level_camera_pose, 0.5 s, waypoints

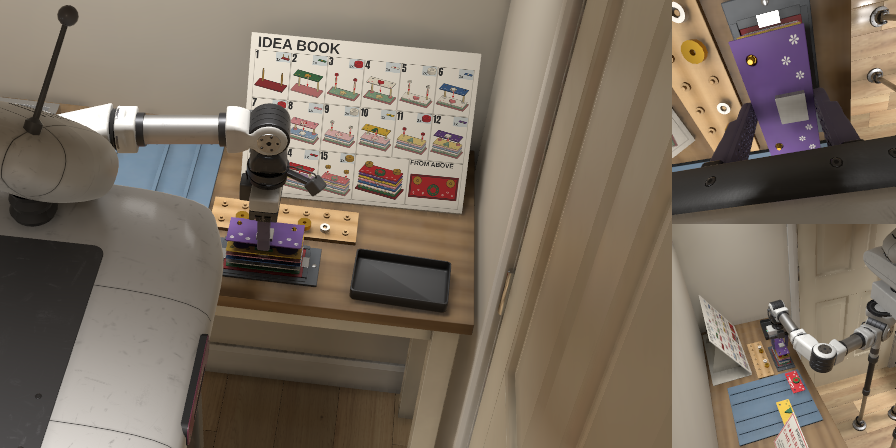R -24 1352 1386, 0 100 0, -8 0 -100, 57. Base. Camera 1434, 5 69 72, 100 -7 0
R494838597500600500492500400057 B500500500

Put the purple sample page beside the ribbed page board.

R479832604500600500492500400047
